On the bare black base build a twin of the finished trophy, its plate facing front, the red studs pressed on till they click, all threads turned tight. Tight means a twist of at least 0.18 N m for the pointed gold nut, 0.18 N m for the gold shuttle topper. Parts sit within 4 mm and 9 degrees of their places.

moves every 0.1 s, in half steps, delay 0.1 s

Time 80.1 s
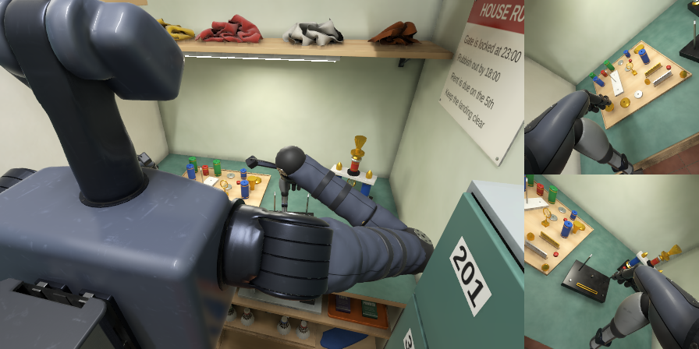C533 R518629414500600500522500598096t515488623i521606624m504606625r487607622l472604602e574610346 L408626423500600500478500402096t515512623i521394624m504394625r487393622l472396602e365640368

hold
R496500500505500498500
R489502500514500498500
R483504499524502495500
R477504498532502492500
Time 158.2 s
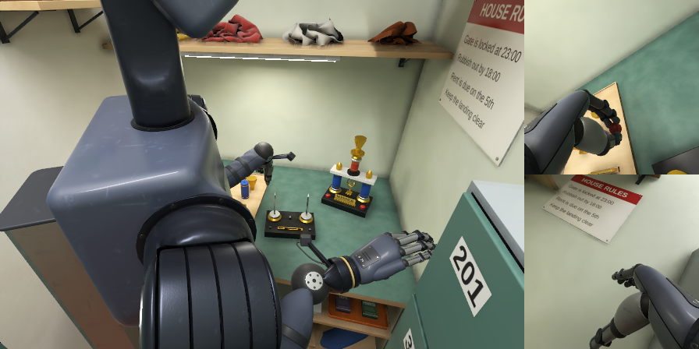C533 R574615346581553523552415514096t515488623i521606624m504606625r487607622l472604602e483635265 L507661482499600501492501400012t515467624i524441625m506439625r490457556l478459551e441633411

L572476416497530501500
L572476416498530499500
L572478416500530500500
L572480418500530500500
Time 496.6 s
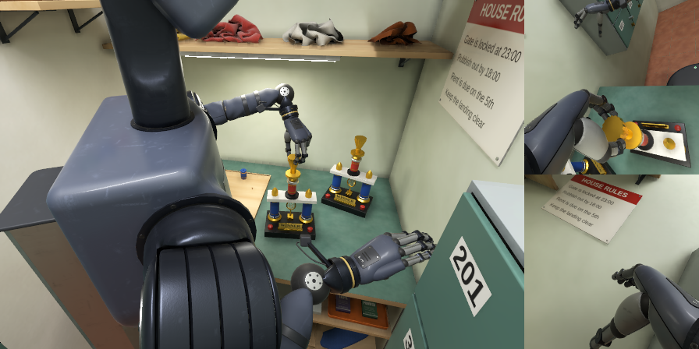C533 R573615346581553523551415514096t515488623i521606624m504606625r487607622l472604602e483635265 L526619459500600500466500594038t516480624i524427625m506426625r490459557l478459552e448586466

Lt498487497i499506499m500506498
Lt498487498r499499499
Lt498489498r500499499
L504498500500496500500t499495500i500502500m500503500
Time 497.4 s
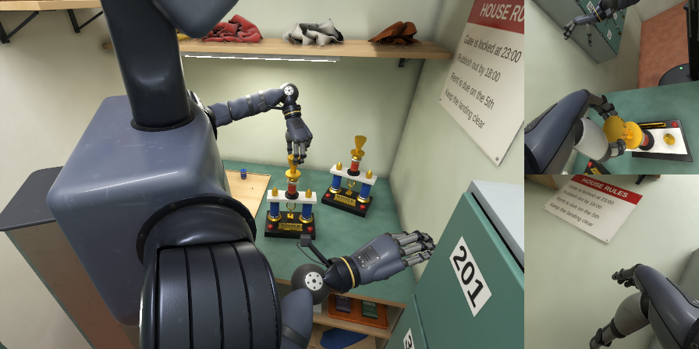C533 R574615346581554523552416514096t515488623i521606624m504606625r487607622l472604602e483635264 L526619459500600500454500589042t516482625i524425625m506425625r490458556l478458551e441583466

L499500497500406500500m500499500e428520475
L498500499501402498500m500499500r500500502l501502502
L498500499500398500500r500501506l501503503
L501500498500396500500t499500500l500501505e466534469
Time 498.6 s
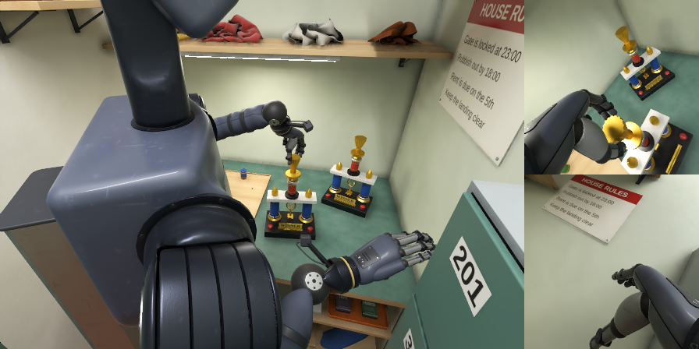C533 R574615346581554523552416514096t515488623i521606624m504606625r487607622l472604602e483635264 L526618459502600500453501412046t515484625i524423625m506422625r490459565l478461559e441598458

L498502499501498503500
hold
hold
L500500500499506502500t500495500i500505500m500505500
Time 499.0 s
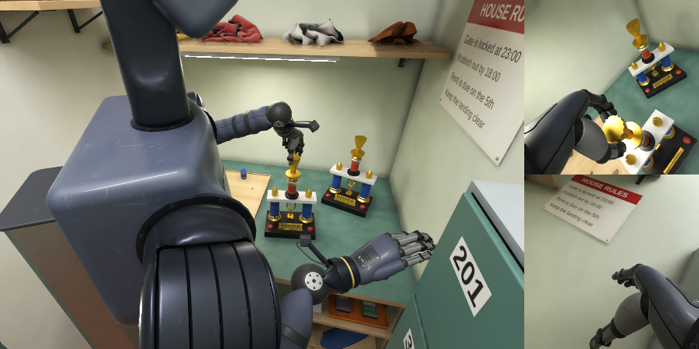C533 R573615346581553523551415514096t515488623i521606624m504606625r487607622l472604602e483635264 L526618459500600501455501411046t515484625i524423625m506422625r490459566l478461560e442598458

L500500500499518502500
L498500499500552500500t500498500i499500500m500501500
L498500499498586499500t500492498i499501499m500501499r500500499l500500499e422466498
L497500501498602499500t500485497i499505499m500505498r500500497l501500497
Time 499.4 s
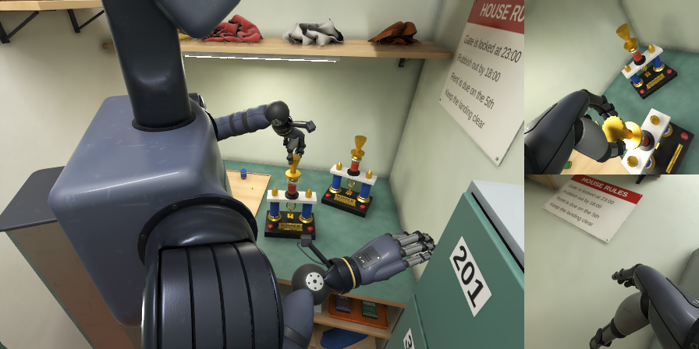C533 R574615346581554523552416514096t515488623i521606624m504606625r487607622l472604602e483635264 L526619458499600500432500426041t516481625i524426625m506425625r490459566l478461560e432593459

L499500502500604500500t500480495i499509498m500509497
L501498503501604498500i499510498m500510497r500500497l501499497
L502498501499604497500t499481495i499512498m500511497r500500497e492478508
L502498501499604497500t499482496i499511499m500510498l500500498
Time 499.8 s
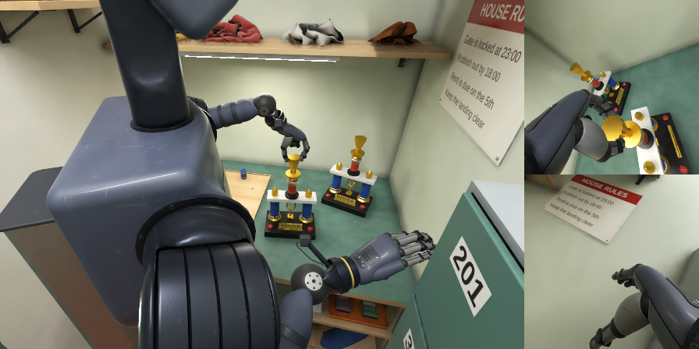C533 R573615346581553523551415514096t515488623i521606624m504606625r487607622l472604602e483635264 L526619458499600500400499494037t516478624i523427625m506426624r490459562l479460556e425588459

L502498501498604499500i499509499m500509498r500500497l500500498
L502498501498594499500t500483496m500508498l500499498
L502498501498582499500t500486497i500506499m500506499r500499497l500499498e551468527
L502498501499578497500t499490498i500504499m500504499l500499498
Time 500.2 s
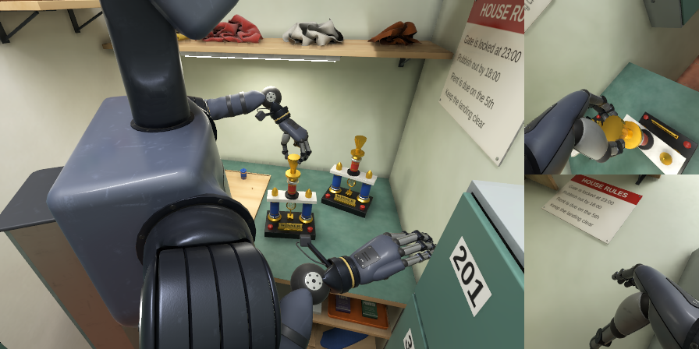C533 R573615346581553523551415514096t515488623i521606624m504606625r487607622l472604602e483635265 L526619459499600500421499562037t516479624i524427625m506427625r490459559l479460553e433579465

L502498501500576500500t499491498m500503499r500499498l500499498e568520509
L502498501500574500500t499492499i499503499
L503498499500558500500m500504499r500499499
L503498499500530500500t499490498i499505499m500505499
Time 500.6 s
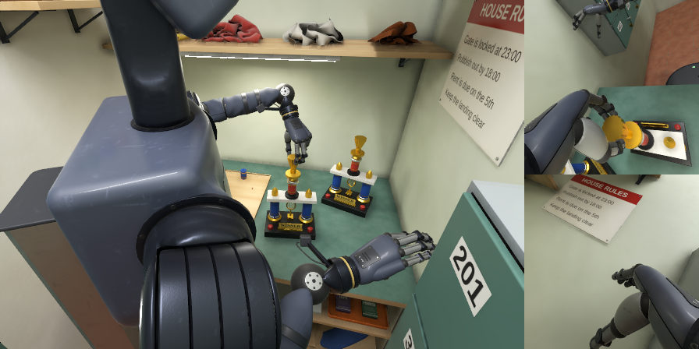C533 R573615346581553523551415514096t515488623i521606624m504606625r487607622l472604602e483635264 L526619459500600500465500594038t516479624i524427625m506426625r490458557l478458551e447584466

Lt498488498i499506499m500506499r499499499
hold
hold
L503498499500494500500t499494499i500503500m500503499
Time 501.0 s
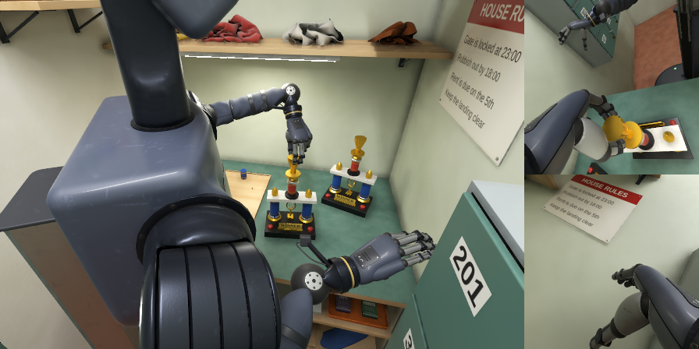C533 R573615346581553523551415514096t515488623i521606624m504606625r487607622l472604602e483635264 L526619459500600500472500596038t516479624i524427625m506426625r490457556l478458551e448584466

L501498498500484500500t501500500i500499500m500500499
L501498498500456500500t500501500i500498500m500498500r501500500
L501498498500428500500t500502500i500497500m500497500e434484495
L499500497500414500500t500502500i500497500m500497500e429508482
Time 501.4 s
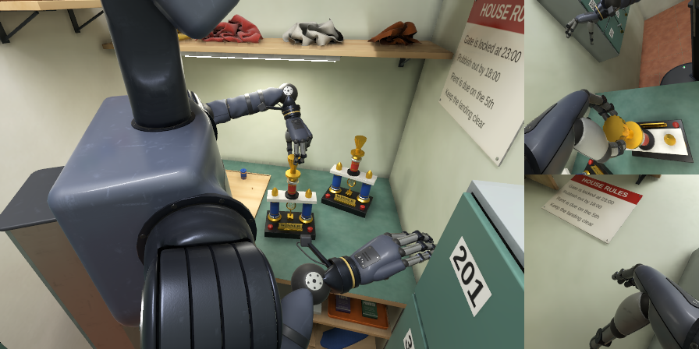C533 R574615346581554523552416514096t515488623i521606624m504606625r487607622l472604602e483635264 L526619459500600500451500587041t516482625i524425625m507425625r490457556l478458551e439582466

L498500499500408500500i500499500m500498500
L498500499500404500500t501501500e441530469
L501500498500400500500t500501500r499501502l500501501
L501500498500398500500i500499500r500503503l501503503
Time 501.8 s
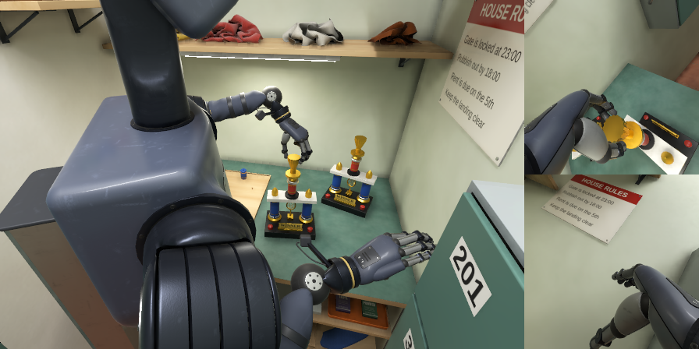C533 R573615346581553523551415514096t515488623i521606624m504606625r487607622l472604602e483635264 L526619459500600500406500535045t516483625i524423625m507423625r491458556l478458551e427587460

L500500500500396500500r500502506l501502505e487528479
L500500500500396500500t499500500l500501503
L503500499500396500500r500500503l500500502
L503500499502396501500r500500502l500500502e556512516
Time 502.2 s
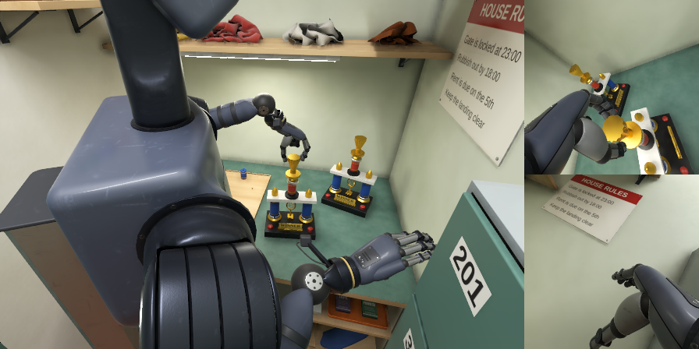C533 R573615346581553523551415514096t515488623i521606624m504606625r487607622l472604602e483635264 L526619459500600499409500459046t516484625i524423625m507423625r490460562l478461555e427592458

L502500501502396501500r500500502e581512521
L502498501502414501500r500500502l500500502
L500498500501454503500r500500502e547508508
Ll501500502
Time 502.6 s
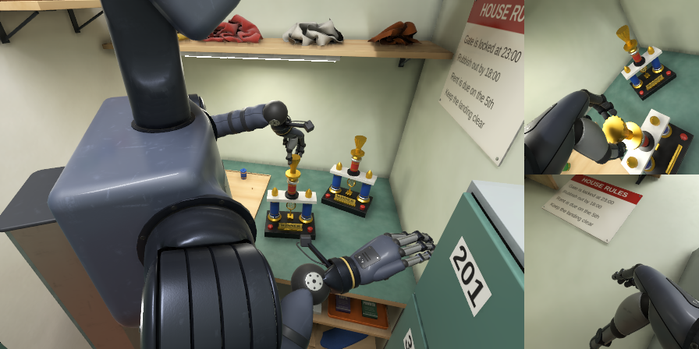C533 R574615346581554523552416514096t515488623i521606624m504606625r487607622l472604602e483635265 L526618459501600500453501412046t515484625i524422625m507423625r490460564l478461558e441595460

hold
hold
hold
hold
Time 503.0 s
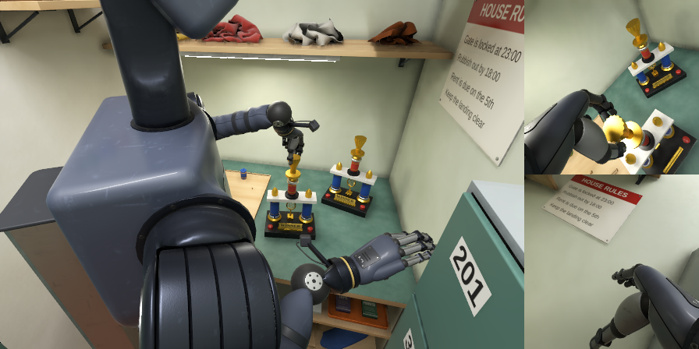C533 R573615346581553523551415514096t515488623i521606624m504606625r487607622l472604602e483635264 L526618459500600500455500411046t515484625i524422625m507423625r490460566l479461559e441595461

L502502501
hold
hold
L500500500500506500500t500496500i500503500m500503500
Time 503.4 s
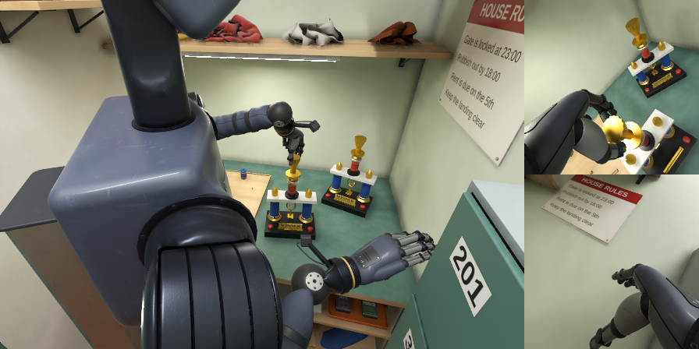C533 R574615346581553523552416514096t515488623i521606624m504606625r487607622l472604602e483635264 L526619459500600500455500411046t515484625i524422625m507423625r490460566l479461559e441595461

L500500500500518500500t500495500i500505500m500505500
L500500500500552500500t500499500i500502500m500502500
L500500500500584500500t500493499i499502500m500501500l500500499e420462497
L498498499498600499500t500484496i499505499m500505498r500500497l500500498
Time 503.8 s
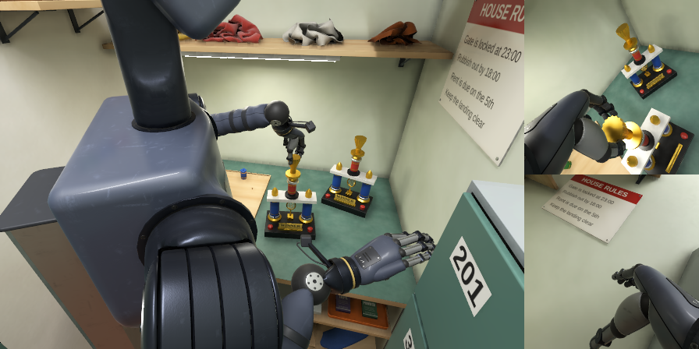C533 R574615346581554523552416514096t515488623i521606624m504606625r487607622l472604602e483635264 L526619459499600500432499426041t516482625i524426625m507426625r490460566l479461559e431589461

L499498502499604497500t501476494i499509498m499509497l500500497
L501498503501604498500t500480495r500500497
L503498503501602498500i499510498m500511497r500500497l501499497e493482506
L503498503499602497500t499483496
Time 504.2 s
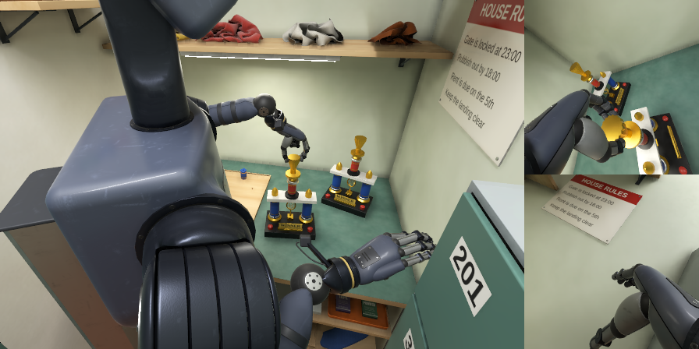C533 R573615346581553523551415514096t515488623i521606624m504606625r487607622l472604602e483635264 L526619458499600500400499494037t517478624i523427625m506426625r491460562l479461556e424584460

L503498503499600497500t499483497i499508499m500509498r500500497l500499498
L503496503499586497500t499484497m500508498r500500497l500500498
L504496502498570499500t499485497i500506499m500507499l500500498
L504498502498562499500t498487498i500505499m500505499r499499498l500499498e545468522
